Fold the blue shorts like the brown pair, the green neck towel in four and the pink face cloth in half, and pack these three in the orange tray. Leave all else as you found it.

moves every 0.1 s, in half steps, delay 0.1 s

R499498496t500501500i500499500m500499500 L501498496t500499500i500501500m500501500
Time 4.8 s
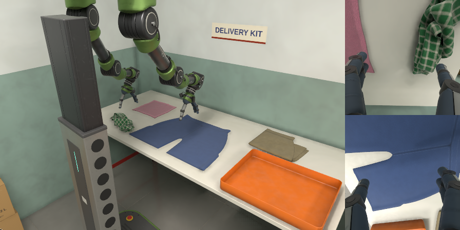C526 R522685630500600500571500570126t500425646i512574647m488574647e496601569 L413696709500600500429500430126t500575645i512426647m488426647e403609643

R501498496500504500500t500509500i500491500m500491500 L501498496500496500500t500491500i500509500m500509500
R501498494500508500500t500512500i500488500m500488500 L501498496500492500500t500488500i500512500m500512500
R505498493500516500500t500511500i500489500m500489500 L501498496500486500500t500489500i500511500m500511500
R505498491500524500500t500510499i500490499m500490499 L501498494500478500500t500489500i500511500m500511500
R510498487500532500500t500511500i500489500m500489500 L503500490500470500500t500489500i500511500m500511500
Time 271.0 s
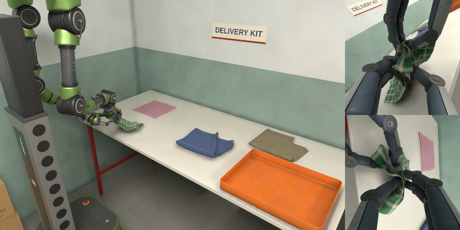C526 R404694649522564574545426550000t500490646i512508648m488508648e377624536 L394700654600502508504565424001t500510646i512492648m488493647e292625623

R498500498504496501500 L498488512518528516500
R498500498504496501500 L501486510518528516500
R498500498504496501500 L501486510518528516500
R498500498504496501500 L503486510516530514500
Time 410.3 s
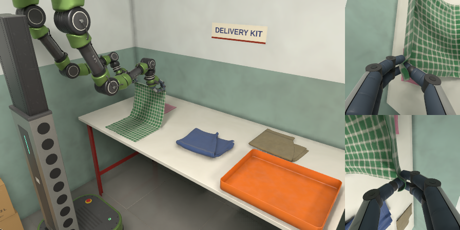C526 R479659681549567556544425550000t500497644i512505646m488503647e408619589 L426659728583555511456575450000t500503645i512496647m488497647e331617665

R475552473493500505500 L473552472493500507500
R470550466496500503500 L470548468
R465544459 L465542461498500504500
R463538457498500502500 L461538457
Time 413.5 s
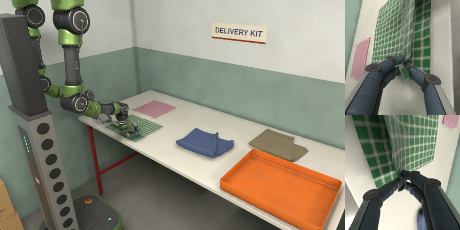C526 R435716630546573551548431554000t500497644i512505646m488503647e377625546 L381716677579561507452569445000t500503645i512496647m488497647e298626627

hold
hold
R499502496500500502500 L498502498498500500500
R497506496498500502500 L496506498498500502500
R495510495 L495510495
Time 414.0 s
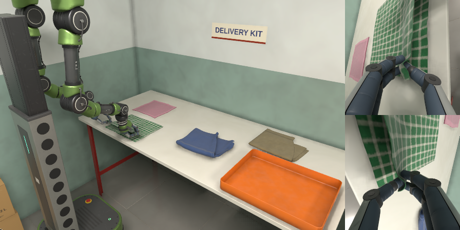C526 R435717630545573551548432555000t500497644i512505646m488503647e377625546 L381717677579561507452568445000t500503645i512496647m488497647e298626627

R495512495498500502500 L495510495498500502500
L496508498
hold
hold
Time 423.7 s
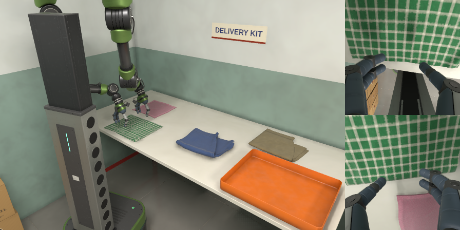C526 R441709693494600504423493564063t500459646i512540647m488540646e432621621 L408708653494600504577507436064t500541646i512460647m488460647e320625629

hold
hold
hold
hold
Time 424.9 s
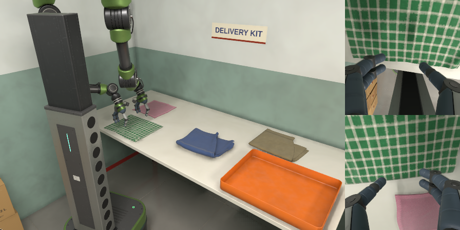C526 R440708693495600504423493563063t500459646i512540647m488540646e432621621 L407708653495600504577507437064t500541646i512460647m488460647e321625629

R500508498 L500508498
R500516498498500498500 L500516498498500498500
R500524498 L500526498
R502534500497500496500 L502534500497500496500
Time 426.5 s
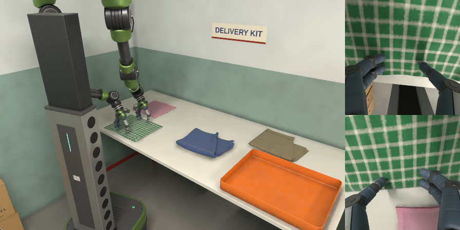C526 R441722694500600500423500564063t500459646i512540647m488540646e431614636 L408722654500600500577500437064t500541646i512460647m488460647e326626631

hold
R500500498 L500502498
R500504498 L500504498
R500506500 L500506498
R498506500 L500506498
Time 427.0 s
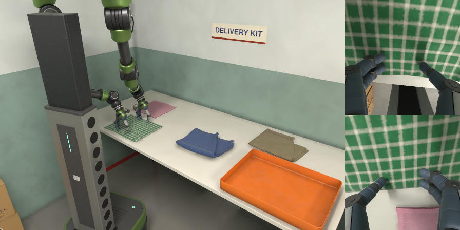C526 R442722694500600500423500564063t500459646i512540647m488540646e431614636 L408722654500600500577500437064t500541646i512460647m488460647e327626631

R498504500 L498508498
R498506498 L498508498
R500506498 L498508498
R500506498 L500508500
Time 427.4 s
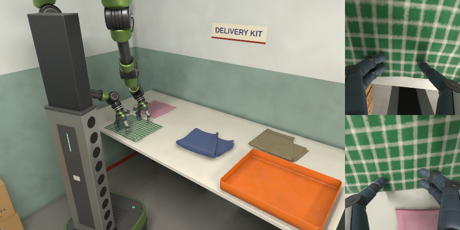C526 R441724694500600500423500564063t500459646i512540647m488540646e431613638 L408724654500600500577500437064t500541646i512460647m488460647e327626632

R501506496 Lt500500499
L498506500
hold
R501504496i500501500m500501501
hold
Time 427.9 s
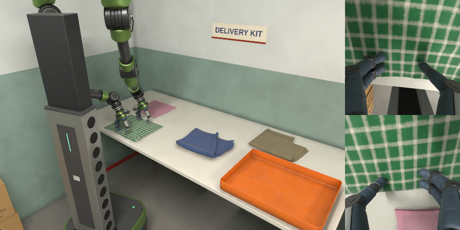C526 R441724694499600500423499563063t500459645i512539646m488539646e431612640 L408724654499600500577501437064t500541645i512460646m488460646e328626632

Rm500502501
hold
hold
R501502496t500505500i500495500m500495500 Lt500495500i500505500m500505500
L498504498
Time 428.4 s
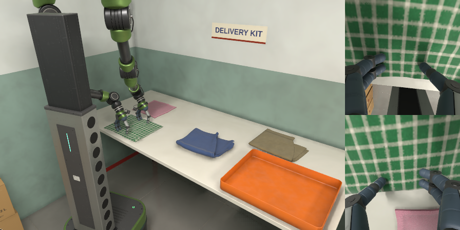C526 R441724694499600500423499563063t500459645i512539646m488539646e431612640 L408724654499600500577501437064t500541645i512460646m488460646e328626632

Rt500505500
Rt500505500i500495500m500495500 Lt500495500i500505500m500505500
Rt500505500m500495500 Li500505500
Rt500505500i500495500 Lt500495500m500505500
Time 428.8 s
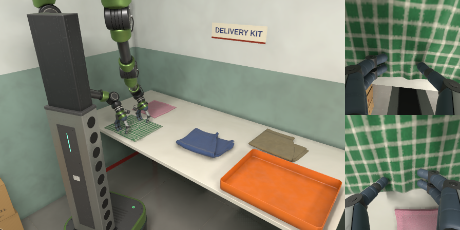C526 R441724694500600500423500563054t500464645i512535646m488535646e431612639 L408724654500600500577501437056t500537645i512464646m488463646e327626632

Rt500505500m500495500 Lt500496500i500505500m500505500
Rt500505500i500495500 L498506498t500495500i500505500
R501504496t500505500m500496500 Lm500504500
Rt500505500i500496500m500496500 Lt500496500i500505500m500504500
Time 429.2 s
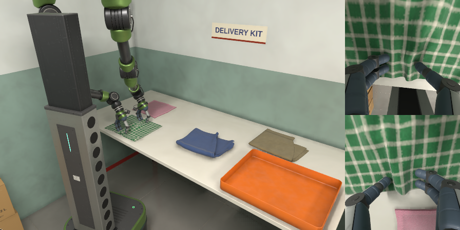C526 R441724694500600500423500564046t500469646i512531646m488531646e431612639 L408724654500600500577500437048t500532645i512468646m488467646e327626632

Rt500505500i500496501m500496501 Lt500496500
Rt500505500i500496501m500496501 L498504498t500496500i500504500m500504500
R501502494t500505500i500496500m500496500 Lt500496500i500504500
Rt500505500i500495500m500495500 L498506498t500496500i500504500m500504500
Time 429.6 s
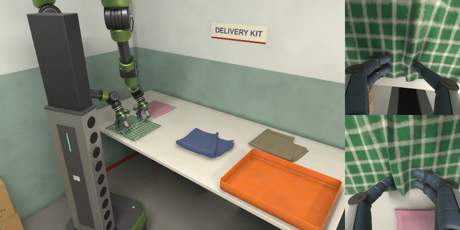C526 R441724694500600500423500563037t500474646i512528647m488528647e431612640 L408724654500600500577500437041t500529645i512471646m488470646e327626632

Rt500505500i500495500m500495500 Lt500496501i500504501m500504501
R501504494t500505500i500495500m500495500 Lt500496501i500504501
Rt500505500i500495500m500495500 Lt500496500i500504500m500504500
Rt500505500i500495500m500496500 L496506498t500495500i500505500m500505500
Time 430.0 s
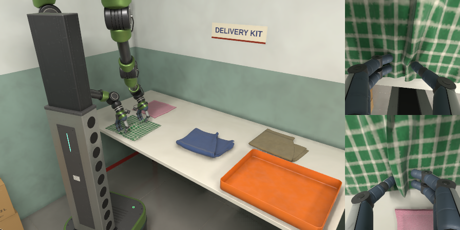C526 R441724694500600500423500564027t500479645i512524646m488523646e431612639 L409724654500600500577500437035t500525646i512474647m488473647e327626632

Rt500505500m500496500 Lt500494500i500506500m500505500
Rt500505500i500496500m500496500
Rt500505500i500496500m500496500 Lt500495500i500505500m500505500
Rt500505500i500496500m500496500 Lt500494500i500505500m500505500
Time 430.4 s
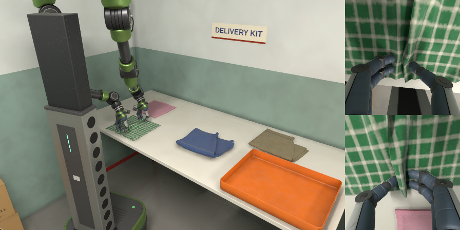C526 R441724694500600500423500564017t500485645i512519646m488518646e431612640 L409724654500600500577500437025t500520646i512479647m488477646e327626632

Rt500505500i500496500m500496500 Li500505500m500505500
Rt500504500i500496500 Lt500495500i500505500m500505500
Rt500504500m500496500 Lt500494500i500505500m500505500
Rt500504501i500496501 Lt500497500i500505500m500505500
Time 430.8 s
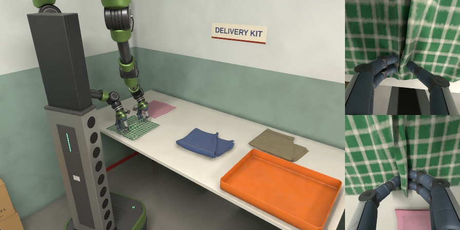C526 R441724694500600500423500564008t500490645i512515646m488515646e431612640 L409724654500600500577500437016t500516646i512483647m488482646e327626632

Rt500504500m500496500 L496506498t500500499i500505500m500505500
R501504496t500499500i500495500m500496500 Li500505500m500505500
Ri500494500m500496501 Li500505500m500505500
Ri500499499m500496500 Li500505500m500504500
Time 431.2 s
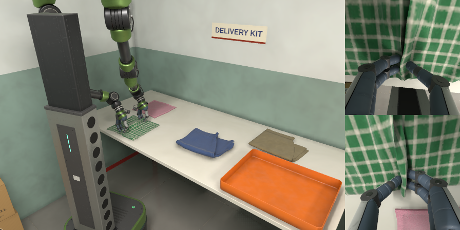C526 R441724694500600500423500564005t500491646i512513647m488512646e431612640 L409724654500600500577500437011t500516645i512488647m488487646e327626632

Rm500495500 Lt500501500i500505500m500504500
R503504494i500501500m500495500 Li500505500m500504500
R503502494m500495500 Li500505500m500504500
Rt500510496i500493498m500493497 Li500503500m500504500
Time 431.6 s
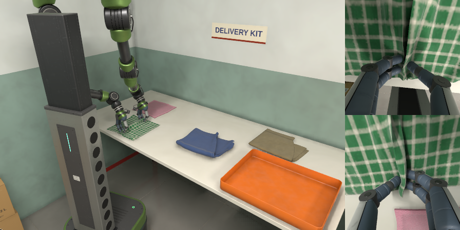C526 R441724694500600500423500563004t500489646i512513647m488508647e431612640 L408724654500600500577500437009t500517645i512492647m488491646e327626632

R501504494t500520490i500485494m500486493 Li500500499m500505500
R501504494t500527484i500479490m500480489 Li500499500m500505500
Lm500505500
Lt500495499i500504499m500503499
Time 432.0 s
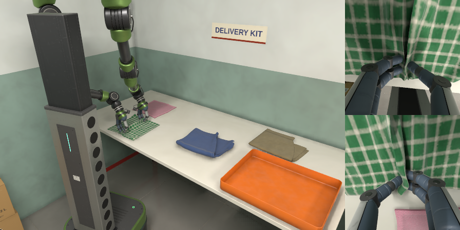C526 R441724694500600500423500563000t500492644i512509645m488507646e431612640 L408724654500600500577500437008t500518645i512492646m488494647e327626632

Lt500485494i500512495m500511495
R503504494 Lt500476488i500519491m500518490
Lt500474486i500520490m500520489
hold
R501504494 L498506498
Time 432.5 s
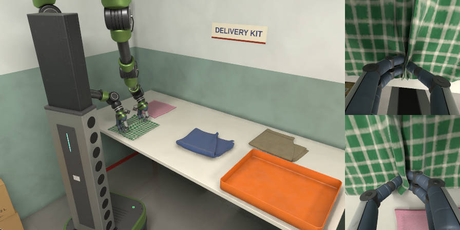C526 R441724694500600500423500563000t500492644i512508645m488507646e431612639 L408724654500600500577500437002t500515644i512495646m488496646e327626632

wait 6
R501502494
hold
hold
R501504496
hold
hold
hold
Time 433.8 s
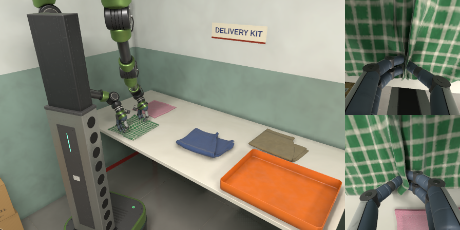C526 R441724694500600500423500563000t500492644i512508645m488507646e431612640 L409724654500600500577500437002t500515644i512495646m488496646e328626632

L496508498
hold
L496506498
R503502494
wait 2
R501504496
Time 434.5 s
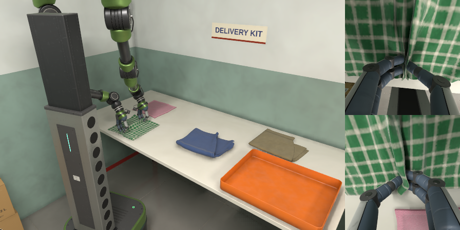C526 R441724694500600500423500563000t500493644i512508645m488507646e431612639 L409724654500600500577500437002t500515644i512495646m488496646e328626632

hold
hold
hold
hold
hold
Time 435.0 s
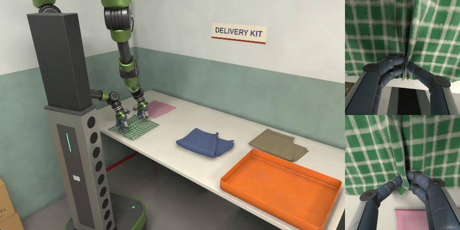C526 R441724694500600500423500563000t500492644i512508645m488507646e431612640 L409724654500600500577500437002t500515644i512495646m488496646e328626632

R502496496 L497498496
R502486496500500502500 L497488496502502502500
R502472496501502504500 L499476496503502504500
R501460496505502505500 L499462496505500507500
R501446496507500507500 L501448496507500507500
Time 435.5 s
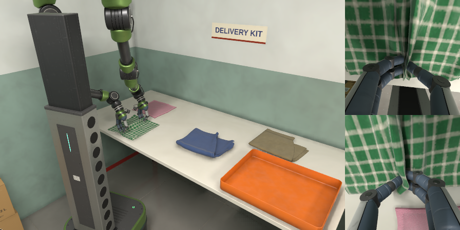C526 R442722694499600500423499564000t500493644i512508645m488507646e431614636 L408722654499600500577501436002t500515644i512495646m488496646e327626632

R501438496507500509500 L499438496509500509500
R501432496509500511500 L501434496509500509500
R501432496509500511500 L500432498509500511500t500476488
R502432496511500511500 L500432498508502513500
